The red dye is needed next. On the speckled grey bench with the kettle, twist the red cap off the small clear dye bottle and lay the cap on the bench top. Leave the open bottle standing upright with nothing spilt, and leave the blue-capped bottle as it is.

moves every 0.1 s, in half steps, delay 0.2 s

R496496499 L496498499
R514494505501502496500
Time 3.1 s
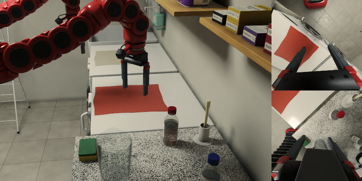C526 R496609471500600500579500439080e455547444 L423609578500600500421500561080e378547559

R536492511504506491500
R566488516506512482500e522508521 Le504496501
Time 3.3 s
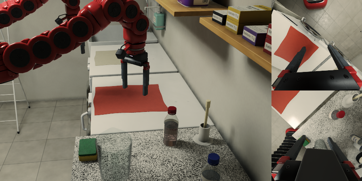C526 R497609471500600500579500439080e455547444 L423609578500600500420500561080e378547559

R587486517508518475500e527522524 Le502496500
R595488509509524469500e520526513 Le500496500
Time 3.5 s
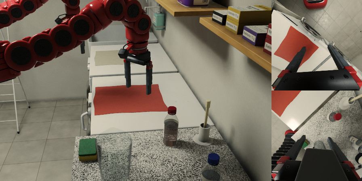C526 R502608472505600502577498437080e457546446 L423609578500600500421500561080e378547559

R588490498510526466500
R568490485512524466500e493534481
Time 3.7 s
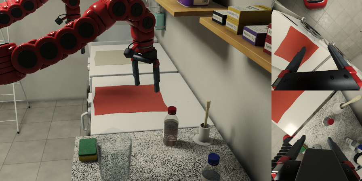C526 R511607474513599504572493431080e460549447 L423609578500600500421500561080e378547559

R549494475514524465500e479560474 Le502498500
R530500474515520469500e472576480 Le504494499
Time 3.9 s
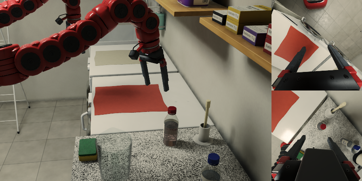C526 R519607473524597506565488425080e459550446 L423609578500600500421500561080e378547559

R513500478512516476500e468572496
R507492488511510479500e472574526
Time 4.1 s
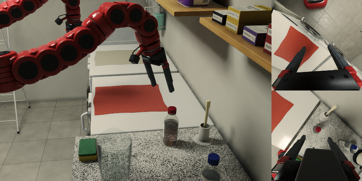C526 R523606470534594508559486420080e457557444 L423609578500600500420500561080e377547559

R503492487512510481500e476582558
R493506479512514482500e468590587
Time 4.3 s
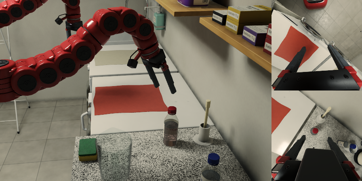C526 R523606469540591510555485418080e454564445 L423609578500600500420500561080e377546559

R476526471513516484500e455588600
R465534470514518482500e443576599 L496498499
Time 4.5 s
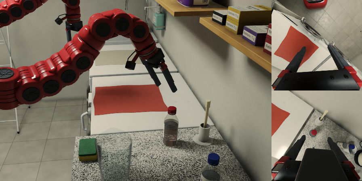C526 R524605468547588513551485415080e451572452 L423609578500600500421500561080e378546559

R454540475515518480500e432566598
R445550479515520478500e427566595
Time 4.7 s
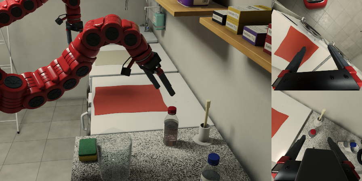C526 R521608465553584515546487412080e446579461 L423609578500600500421500561080e378546559

R435564490517520477500e422578584 Le502498500
R430576499517520477500e416600569 Le504498499
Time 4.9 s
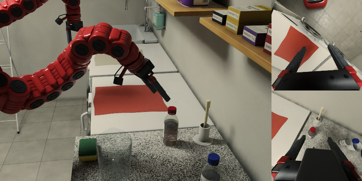C526 R517612463560578517540489409080e439585470 L423609578500600500421500561080e378546559

R439578511517518479500e411608549
R459568519515516478500e413598532
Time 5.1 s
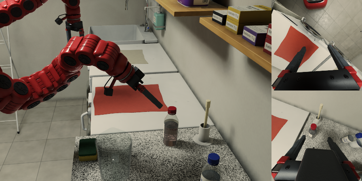C526 R509621463568571519532494406080e431593476 L423609578500600500420500561080e377546559

R478560520514512482500e430584516
R500546516511510485500e455570503
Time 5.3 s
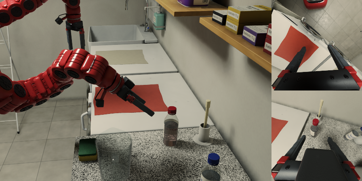C526 R506626464572566519529496404080e423602479 L423609578500600500421500561080e378546559

R509526512508506490500e477546498 L498498499
R506514507e489524499
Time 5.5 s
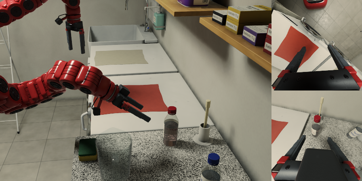C526 R506631466576562520526499403080e418609480 L423609578500600500421500561080e378546559

Re496508501 L498498499
hold
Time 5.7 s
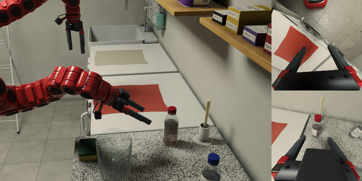C526 R507633467577560520525500403080e417612479 L423609578500600500420500561080e378546559

R498496500
R498496500
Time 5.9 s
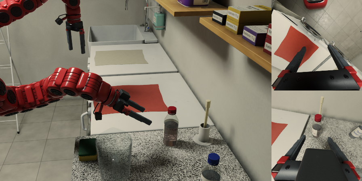C526 R507633467578560520524500403080e417612479 L423609578500600500421500561080e378546559

R507504502
R522514505
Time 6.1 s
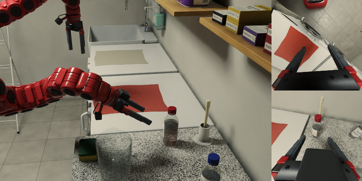C526 R507633467578560520524500403080e417612479 L423609578500600500421500561080e378546559

R540528510e519518487
R553540515e529532476
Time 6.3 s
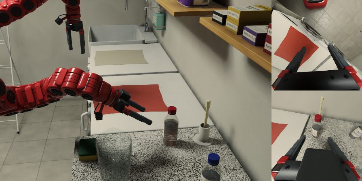C526 R509634467578560519524500403080e418613479 L423609578500600500421500561080e378546559

R559546514500500500500e532536471
R562550515e534528473 Le504504501
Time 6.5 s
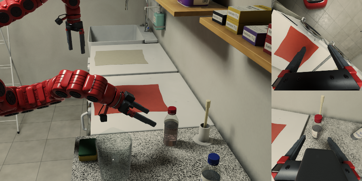C526 R514638469578560519524500403080e420615477 L423609578500600500421500561080e378546559

R564548517
R562548517
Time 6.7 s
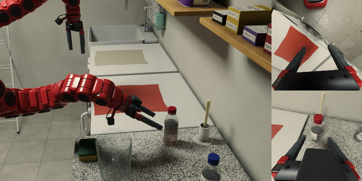C526 R521643470577560519524500403080e424618474 L423609578500600500420500561080e378546559

R557546514
R549542514
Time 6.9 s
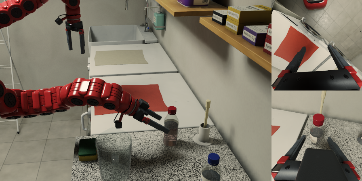C526 R527648472577560519524500403080e428619472 L423609578500600500420500561080e378547559

R538534511
R529520507
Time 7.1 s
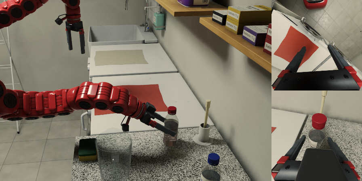C526 R532652473577561519524500403080e431621469 L423609578500600500421500561080e378547559

R516514504
hold
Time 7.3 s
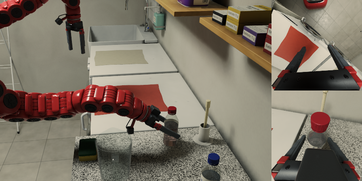C526 R536655474577560519524500403080e434621467 L423609578500600500421500561080e378547559

hold
hold
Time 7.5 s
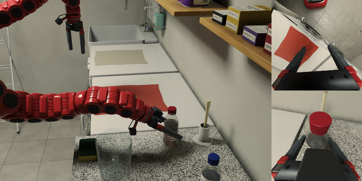C526 R537656474578560519524500403080e434622466 L423609578500600500421500561080e378547559

R496498499500500500460
R498498500500500500460
R498498500500500500460
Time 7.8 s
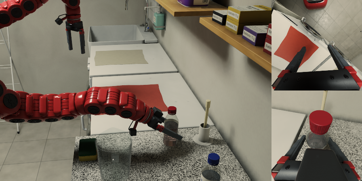C526 R537656474578560519524500403080e434622466 L423609578500600500421500561080e378547559

R498496500500500500460
R496496499500500500460
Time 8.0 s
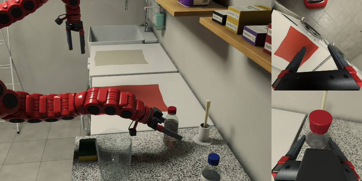C526 R537656474578560519524500403064e434622466 L423609578500600500421500561080e378547559

R496496499500500500490
R496496499500500500490
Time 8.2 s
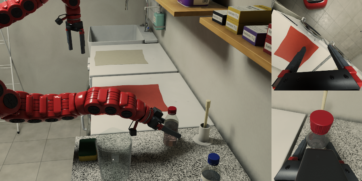C526 R537656474577560519524500403055e434622466 L423609578500600500421500561080e378547559

R498496499500500500490
hold
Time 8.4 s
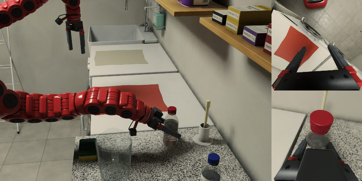C526 R537656474578560519524500403055e434622466 L423609578500600500421500561080e378547559

hold
hold
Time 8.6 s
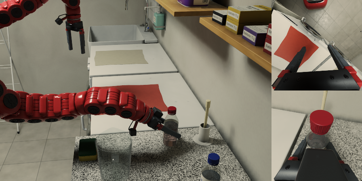C526 R537656474577560519524500403055e434622466 L423609578500600500421500561080e378547559

hold
hold
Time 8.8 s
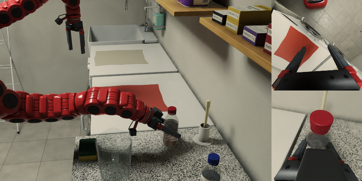C526 R537656474577560519524500403055e434622466 L423609578500600500421500561080e378547559

hold
R496492499
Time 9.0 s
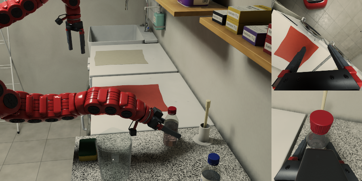C526 R537656474577560519524500403055e434622466 L423609578500600500421500561080e378547559

hold
hold
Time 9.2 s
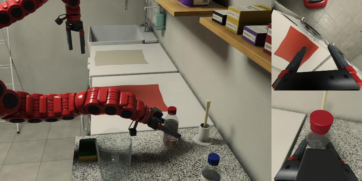C526 R537656474577560519524500403055e434622466 L423609578500600500421500561080e378547559

hold
R490480509500494498500 L504494493501522496467
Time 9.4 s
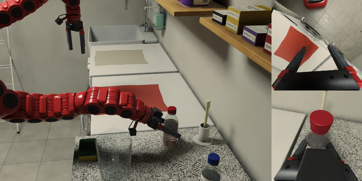C526 R537656474577560519524500403055e434622466 L423609578500600500421500561080e378547559

R480464520499488496500 L513492484502546493500
R465448540499482494500 L519488477504576491500
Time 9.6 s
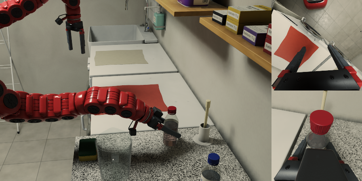C526 R537655474577560519524500403055e434622466 L423609578500600500421500561080e378547559

R450442556499476494500 L520486472508596490500
R436440574499470494500 L518484473510608489500
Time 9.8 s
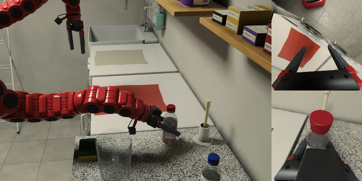C526 R534651477577559524530499405055e432620468 L425608576503600501439501579063e377547558

R427442587498468492500 L516482475512610489500
R420452597498464490500 L515480478512610491500
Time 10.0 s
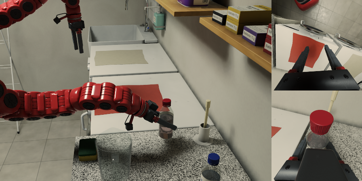C526 R530647482576558529536498407055e429619472 L427607574506600502461501592047e377548557

R415462602496462491500 L513480478515610492500
R415468602498462490500 L513482480517610494500
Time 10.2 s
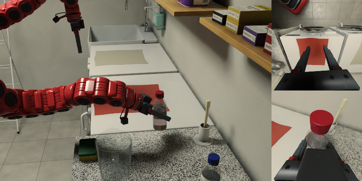C526 R523642490574556536546497411055e424618477 L429605571510599503495498600047e375548556

R413474603498460490500 L513482478519610493500
R411482603498458490500 L517484477519610495500
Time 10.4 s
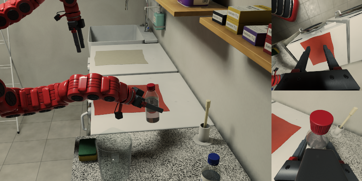C526 R515639499571555544556494418055e419618481 L431604570513599503530493595047e375547555

R409488604498456490500 L522486472522610496500
R409496604498456490500 L529490468522610498500
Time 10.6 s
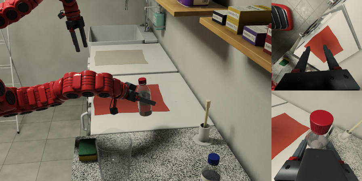C526 R505637511565552555568491427055e414618484 L433602567517598504568485572047e374547554

R407502604498456490500 L536492462524610498500
R406504602498456490500 L544498454525610500500e535508466
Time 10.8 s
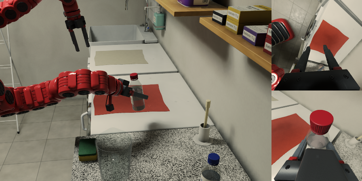C526 R498636518561551561575489435055e411619486 L435602565519598505584482550047e375545552

R408504600498458490500 L552504445525608500500e549516457
R416506592498462490500 L566512434525608502500e562516443
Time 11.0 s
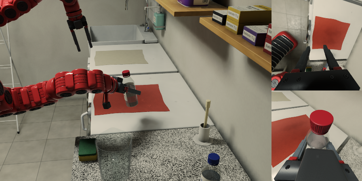C526 R490637528553550568583486446055e407621488 L438601562520598505596479516047e377545550

R426506581498466492500 L575514429525604502500e564510436
R438502563500474494500 L573514430523590502500e565502430
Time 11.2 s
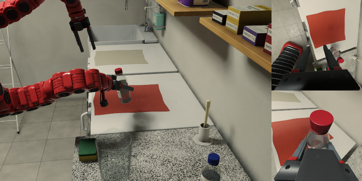C526 R480638539544549575590482460055e404622490 L445602555522598505594480472047e383547545

R452498547501482496500 L564514436519572501500e557496434
R470498526500490498500 L547512451515552500500e547490443
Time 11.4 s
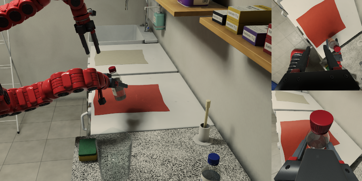C526 R475639544539549578592480467055e401622491 L451604550522597505584483449047e389547538

L534506464510536499500e536488454
R494496501500498500500 L520502480506520499500
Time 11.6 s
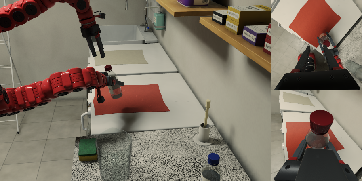C526 R471639548536548580593479471055e400623492 L457606544522597505571487431047e394546533

hold
hold
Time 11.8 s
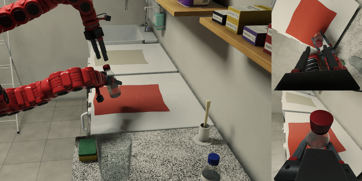C526 R471639549535549580594479472055e400623492 L461606541522597505563489423047e396545529

hold
hold
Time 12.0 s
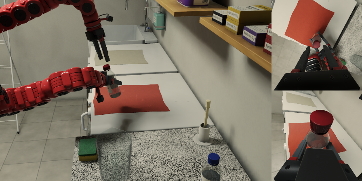C526 R471639549534549580594479473055e400623492 L461606541523597505562490422047e396545529

hold
L493498498
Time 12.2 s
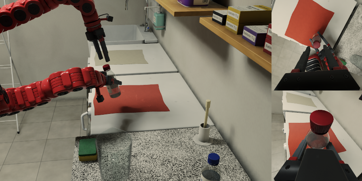C526 R471639549534549580594479473055e400623492 L461606541523597505562490422047e396545529

L489496499
hold
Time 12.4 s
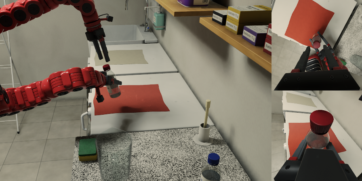C526 R471639549534549580594479473055e400623492 L461606541523597506562490422047e396545529

L494494500
R498496499
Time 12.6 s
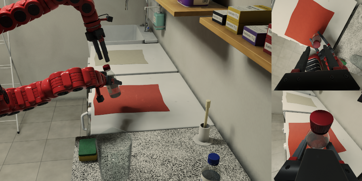C526 R471639549534549580594479473055e400623492 L461606541523597506562490422047e396546530

hold
hold
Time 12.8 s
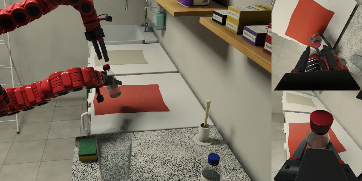C526 R471639549534549580594479473055e400623492 L461606541523597505562490422047e396546530

L500512500502500500500e505520497
L504526501e507532496
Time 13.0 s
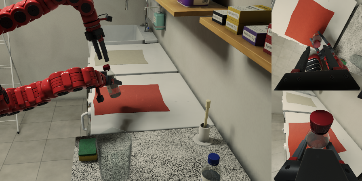C526 R471639549534549580594479473055e400623492 L461606541523597505562490422047e396546530

L508540500e511548493
L509544502501500498500e511542495
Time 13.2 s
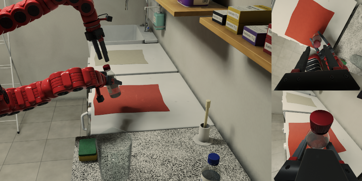C526 R471639549534549580594479473055e400623492 L461607541523597506562490422047e397549529

L506538500
L504524501
